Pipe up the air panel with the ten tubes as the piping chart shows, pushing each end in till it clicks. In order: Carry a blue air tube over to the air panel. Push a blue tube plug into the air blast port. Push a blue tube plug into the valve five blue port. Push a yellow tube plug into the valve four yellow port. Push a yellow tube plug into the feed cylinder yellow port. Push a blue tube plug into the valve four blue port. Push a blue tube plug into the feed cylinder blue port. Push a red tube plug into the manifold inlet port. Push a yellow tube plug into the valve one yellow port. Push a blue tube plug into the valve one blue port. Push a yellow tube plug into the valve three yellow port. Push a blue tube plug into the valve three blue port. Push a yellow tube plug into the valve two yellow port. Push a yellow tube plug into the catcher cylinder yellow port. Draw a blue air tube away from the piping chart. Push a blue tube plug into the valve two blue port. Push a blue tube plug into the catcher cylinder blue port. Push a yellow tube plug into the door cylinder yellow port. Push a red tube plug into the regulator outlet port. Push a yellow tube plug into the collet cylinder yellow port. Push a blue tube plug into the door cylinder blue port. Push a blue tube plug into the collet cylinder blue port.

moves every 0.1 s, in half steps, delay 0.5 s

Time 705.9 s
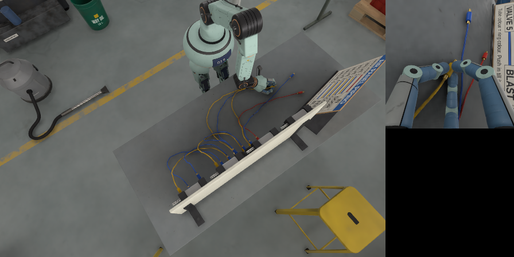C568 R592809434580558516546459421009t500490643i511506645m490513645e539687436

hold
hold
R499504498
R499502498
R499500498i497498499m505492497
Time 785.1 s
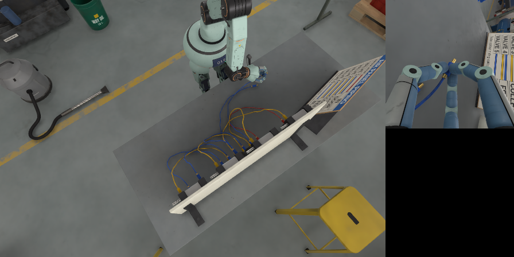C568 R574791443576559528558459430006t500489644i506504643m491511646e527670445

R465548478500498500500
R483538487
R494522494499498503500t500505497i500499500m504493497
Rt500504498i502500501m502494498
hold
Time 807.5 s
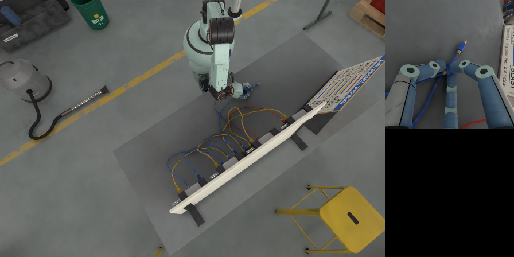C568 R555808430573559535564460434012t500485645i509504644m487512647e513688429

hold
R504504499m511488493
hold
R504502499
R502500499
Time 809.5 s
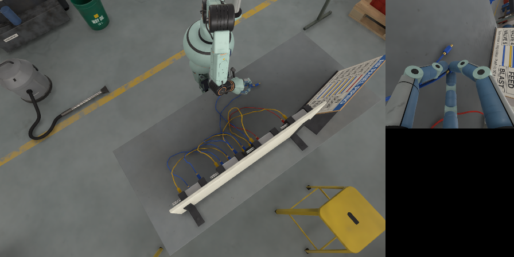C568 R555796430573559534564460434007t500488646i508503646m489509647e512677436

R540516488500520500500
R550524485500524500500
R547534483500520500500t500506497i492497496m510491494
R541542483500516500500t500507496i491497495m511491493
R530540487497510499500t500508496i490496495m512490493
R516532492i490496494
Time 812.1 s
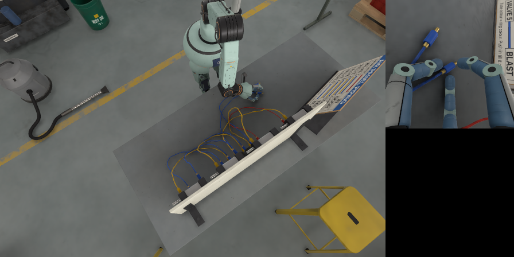C568 R569807424579559518548460422029t500478646i520511646m481511646e521686431

R486500503500514500500
R492502501
hold
hold
hold
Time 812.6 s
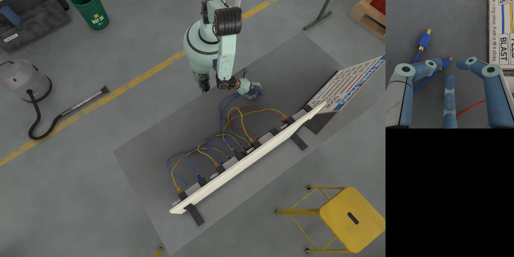C568 R567803424581559502531459414028t500477647i519511646m481511646e518680434

R515504501500502500500
R528510501500506500500
R530520502500508500500
R526526501500508500500
R517528500
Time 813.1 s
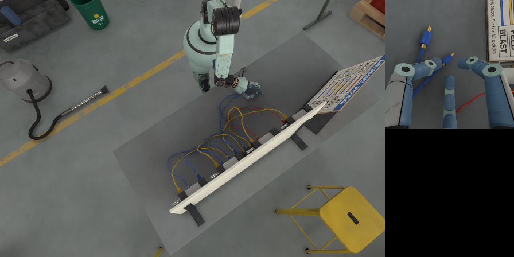C568 R564803424581559497526459412029t500477647i520511646m481511646e517680434

R506524500t500506500i495497500m504498500
R502520499t500509501i490494500m508494501
R503518497t500506502i490494500
R503516497t500497502i497498499m499495500
R503516497t500498500i495497496m502492496
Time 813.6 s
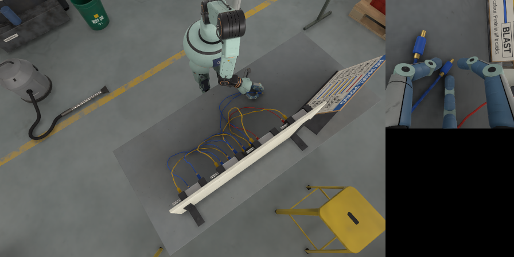C568 R571807424581559493521459411028t500479646i520511646m481511646e522684433

Rt500501499i493496494m506489494
R501512496t500504500i490494495m509487495
R501510496
R501508496
R502508495
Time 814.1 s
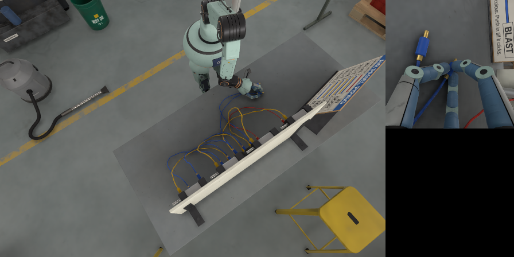C568 R571809425581558492521459411009t500492643i511506646m490513646e523686431

R503508497
R503508497
hold
R503506497
hold
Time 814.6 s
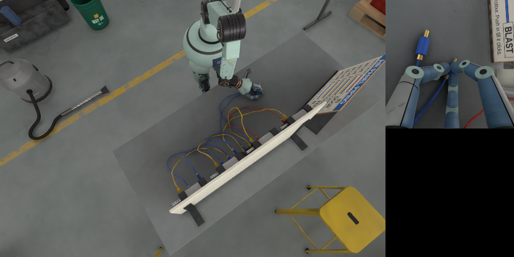C568 R571809425581558492521459411007t500492644i509505645m491513646e523686431

R503502497
R501498497
R502490499i494497497
R500482500t500506497i496498498m508490494
R496468501t500505497i499500499m503493497
R494458500t500501500i501501501m500497500
R494452500t500501500i499500500m501498500
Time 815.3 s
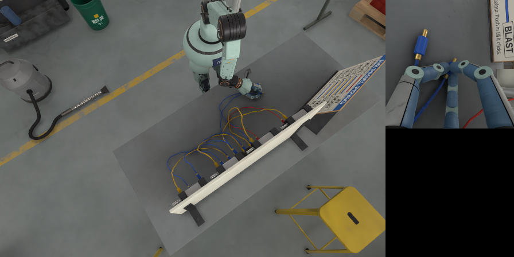C568 R571809424581559492521459411006t500491645i507504644m491512647e523686432

R494456500t500498501i503502502m498500501
R496474501t500502499i498499499m503498498
Rt500499500i501501501m499500500
Rt500503499i497498499m504498499
Rt500506497i493496496m507496496
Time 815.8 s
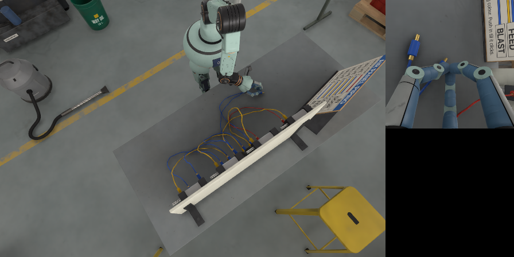C568 R570801424580559492521459411001t500491645i507504644m493505645e522679436

R497502499m508496496
R489518500500496500500t500501499i498499498m502499498
R483534500500492500500t500492501i507504501m493504501
R480536498500492500500t500486502i513507502m487507502
R484528497500494500500t500487502i512507503
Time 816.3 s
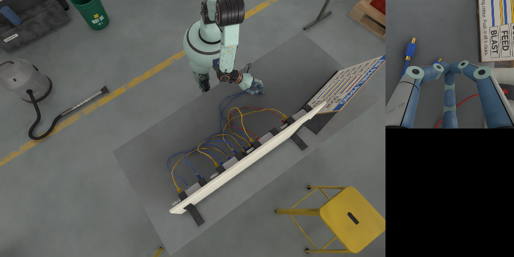C568 R570796424581559492521459411000t500491645i507504645m493504645e521674440

R490518501500496500500i508505502m492505502
hold
hold
hold
R513502500
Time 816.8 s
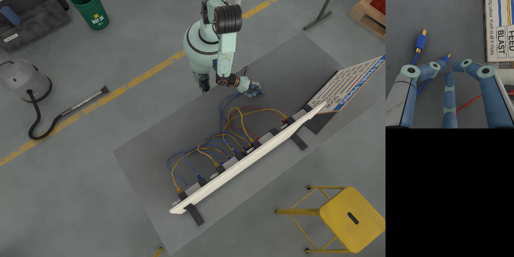C568 R566802424581559496526459412017t500482646i514508645m486508645e519679436

R527506499
R532516501
R530524502
R519524500500500500500
R508520499t500506500i494497500m506497500
R502520499t500502501i497498499m501498500
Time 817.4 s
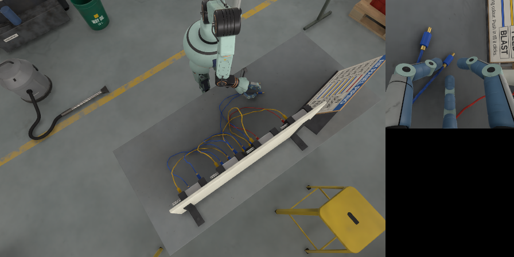C568 R566804424581559497527459413029t500478647i519511647m481511647e519681434

R501518497t500500501i493496497m503494498
R501516496t500501500i490494495m506491496
R502516495t500502500i489494495m507490496
hold
hold
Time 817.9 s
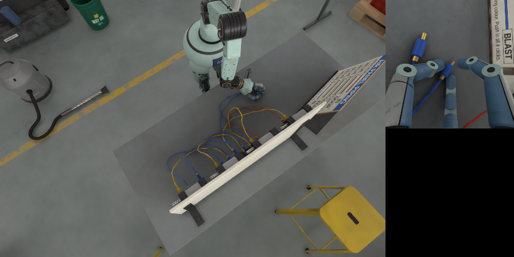C568 R572808425581558498527459413023t500484645i519511647m485513646e524685432

R502510495m505490496
R502508495
R503506497
hold
hold
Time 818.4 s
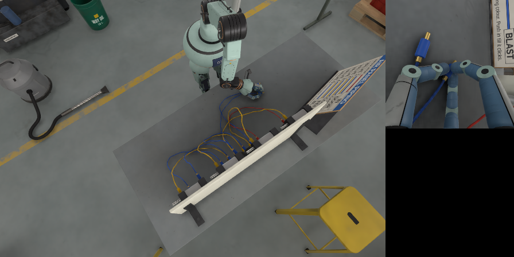C568 R572809425581558498527459413007t500491642i509505643m491512645e524687431

R501506497
hold
R501504497
R501502497
R501498497
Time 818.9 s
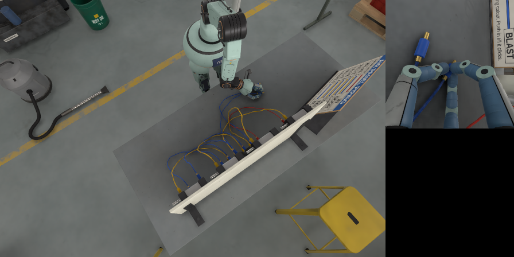C568 R572809425581558498527459413007t500490643i508505643m490512645e524686432

R502490499
R500480500t500503499m507491496
R496468501t500502499i501501501m503494498
R494458500t500503499
R494452500
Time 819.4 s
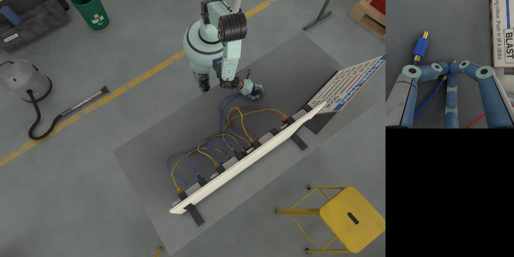C568 R572809424581559498527459413007t500489643i507504643m490511645e524686432

R494456500t500502499i503502502m500497499
R496474499t500502499m500497500
hold
Ri501500501m501496499
hold
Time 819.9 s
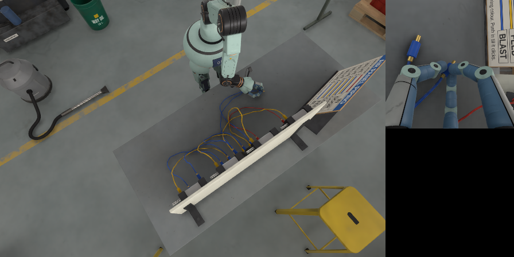C568 R572802424581559497527459413006t500486645i506504642m491509645e523679436

hold
R497478492502502499500
R496454482503504501500
R493434473503508501500m503497499
R491424467504512501500
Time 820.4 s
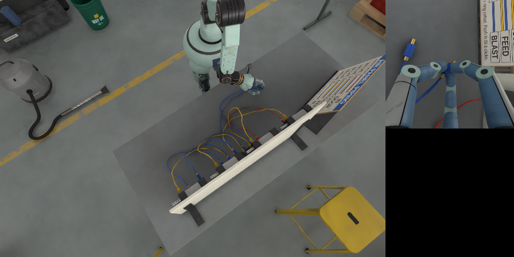C568 R571796424581559497527459413010t500486645i509505644m489509646e521674440

R487420462506516500500
R483420459506518498500
R478422457506522498500
R473426454508526497500
R471434453509528497500
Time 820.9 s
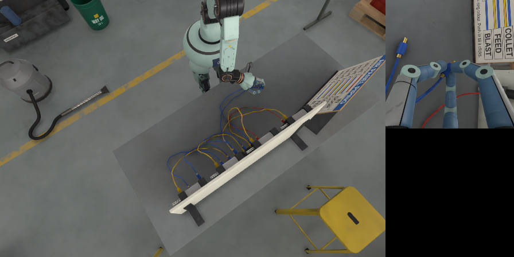C568 R570787421581559495524461411010t500486645i509505644m489509646e520667446

R470442451509530497500
R471452449508532497500
R473458448507532495500
R475464447506532494500
R478468442507532495500
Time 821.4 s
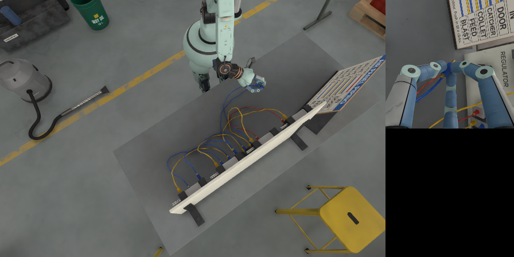C568 R565766409579559483506466406009t500486645i509505644m490509646e515654462

R480470437505532496500
R481474435504532494500
R486480429502532495500t500504499i498499499m504496497
R490482419502532495500i497498499m505496497
R501490413502528495500t500505498i496498498m506495496
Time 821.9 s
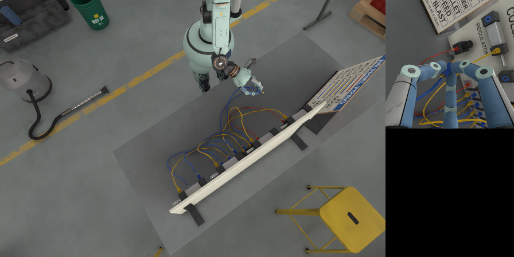C568 R557752395575557465477474406009t500486645i509505644m490509646e512649471

R509498412503524497500t500506497i496498498m506494496
R521508416504518499500t500507497i496498498m507493496
R529516426503510501500m507493496
R531520443501504502500t500507497i497498498m507492495
R527518461501502502500
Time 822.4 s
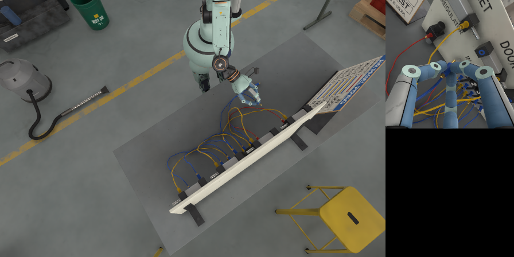C568 R552746376565555447449480416008t500486646i508504644m491509645e512650470

R517510481
Rt500506497i499499499m505493496
Rt500505498i501500501m503494498
hold
Rm503493497
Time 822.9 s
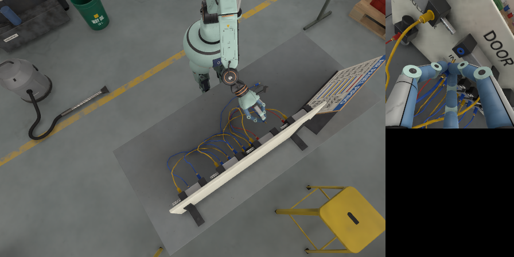C568 R557748355558556441438483423005t500487646i506503643m492509645e516657458

hold
hold
hold
hold
hold
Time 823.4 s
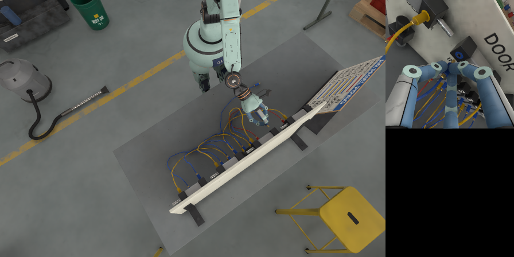C568 R559749352557557441438483424006t500487646i506503644m492509645e517659456

R502498495
R507496489
R508498487
R509500488
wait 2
R500500500
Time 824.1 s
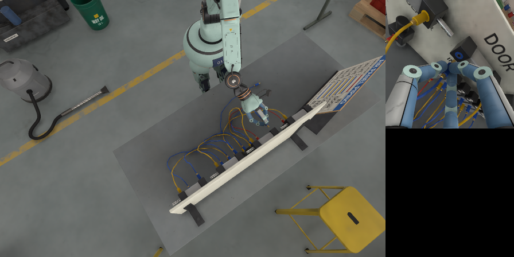C568 R559749352557557441438483424006t500487646i507503644m492509645e517659456

hold
hold
R499500498t500506497m504492497
hold
R501502496i500499500
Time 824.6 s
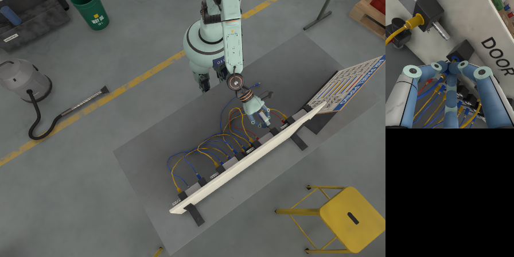C568 R561748349557557441438483424006t500487646i507503644m492509645e518660454

R504502494m504491496
R504500494
R502500495
R501500497
R503500497t500505498i499501499m502493498
R504500494t500504498i500502500m500494499
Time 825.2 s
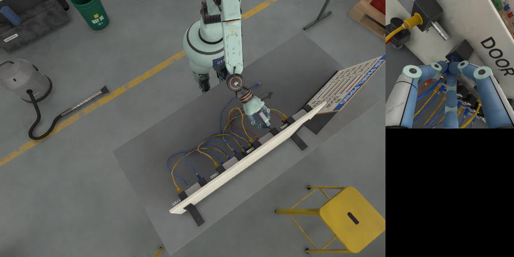C568 R561749349557557441438483424006t500487646i507503644m491509646e518660454

R506500492
Rt500505498i500501500m503494498
Rt500506497i498499499m506495496
Rt500507496i497498498m508494495
Rt500508496i496497498m509494495
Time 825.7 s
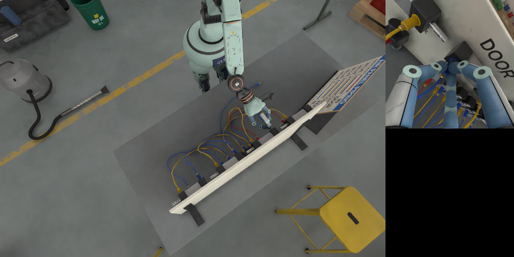C568 R562749348557557441438483423006t500487646i506503643m491508646e518661453

Rt500509496i496497498m510493494
Ri497498498m511492494
hold
Rt500506497m508494495
Rt500502499i499500500m501498499
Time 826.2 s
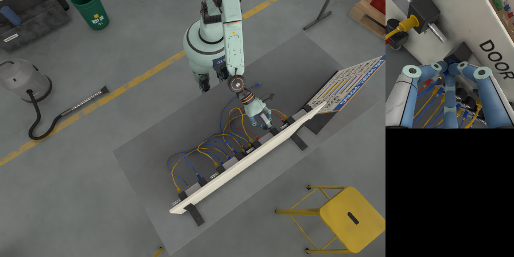C568 R562749347557557441438483423005t500487645i505503642m489508645e518661453

R501502502497500499500t500498500i501501500m497500500
R499504504488502491500t500496500i504502501m496501501
R500506506478506485500t500496500i504503501m496501500
R498508507472510480500i503502501
R496510508469510479500t500499500m497500500
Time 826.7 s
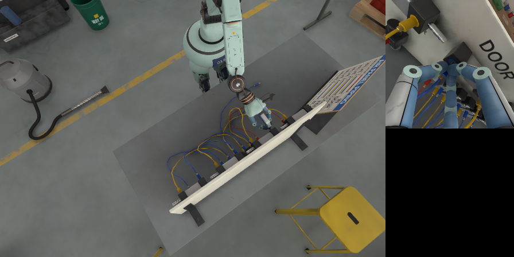C568 R562749347557557441438483423003t500488645i504502642m491508645e518661453

R496510506469510479500m498500500
R496510506469510479500
R498510505472510480500i504502501
R498508505475510483500t500499501i506503503m499500501
R499506504484506491500t500498501i507504503
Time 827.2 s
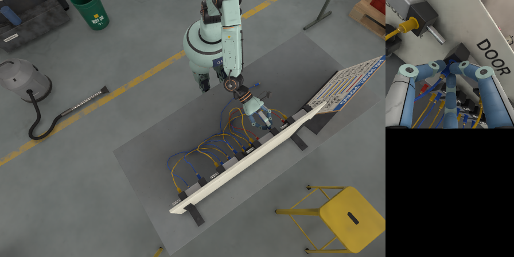C568 R562750348560540430432479430012t500483645i507505643m487510645e518662452

Ri506503502m499499501
Ri504502501m499499500
R500500500
Rt500504500i497498500m504497500
R501502502
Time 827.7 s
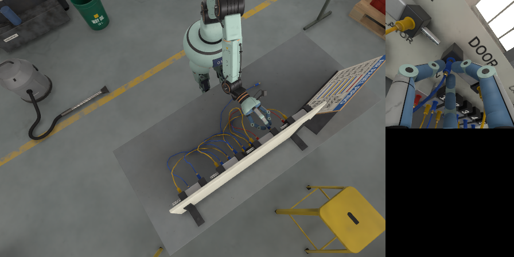C568 R561751349557512419423474442016t500483646i511507645m485510646e521669444

R503506503t500504500i497498500
Rt500504500i497498500m504498500
Rt500504500i497498500m504497500
R499496498t500504500i496498500m501500500
R501494496t500504498i494497497m507496496
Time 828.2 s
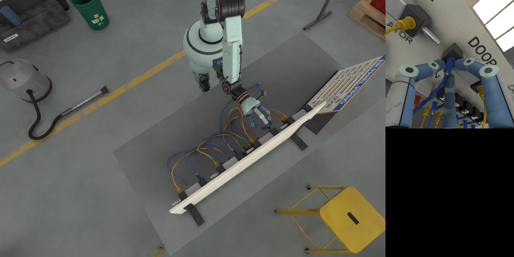C568 R561752349557511419423474442017t500483646i515508646m485508647e521670443

R503496490t500514492i483490488m519489487
R508498487t500522485i473484478m529483476
R511500483t500524484i472484476m531483474
R511502483t500523485
R511500483t500522486i472485478m530483476
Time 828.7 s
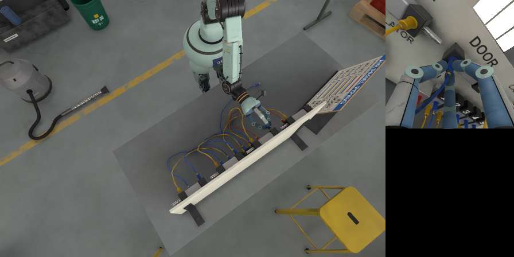C568 R561752350557511419423474442010t500488647i511506647m488507647e521670443

R511500483m530484476
Ri473485478
R507500489
hold
hold
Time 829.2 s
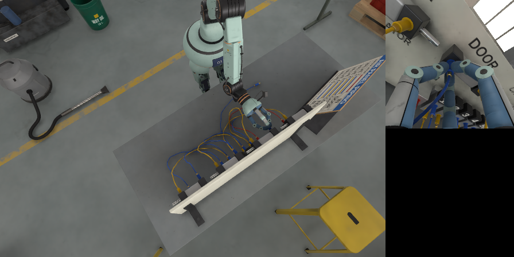C568 R562751348557511419423474442006t500490645i510505645m490505645e522671443

R501500497
R496500506t500517490i479488485m524487484
R496500506t500506497i492496496m509495496
Rt500499500i501500500m499500500
Rt500497500i502501500m498501500
hold
Ri500500499m500500499
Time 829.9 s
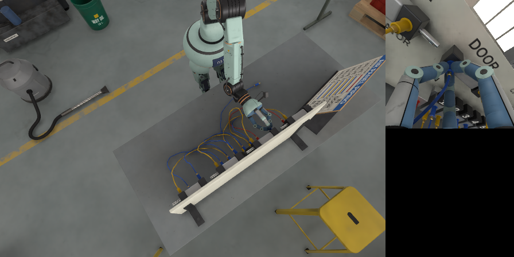C568 R563751347557511419423474442006t500490645i509505645m489506645e522671443

R497500503t500495500i504502500m496502499
R489494517t500493501i506504501m494504500
R478486533500498500500t500493501i506504501
R469476556501492502500t500495501i505503501
R466472571503484503500
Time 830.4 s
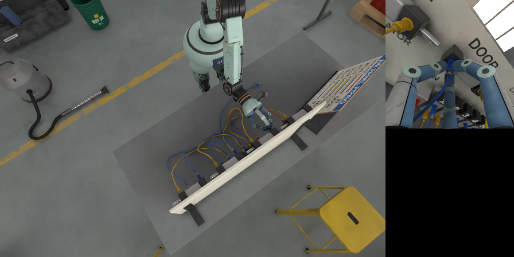C568 R562751348557511419423474442012t500486646i512507645m487507646e522671443

R472482584505474507500
R481496590504468511500m499501500
R488508585504464511500
R494516579504462511500
R496522573505462513500
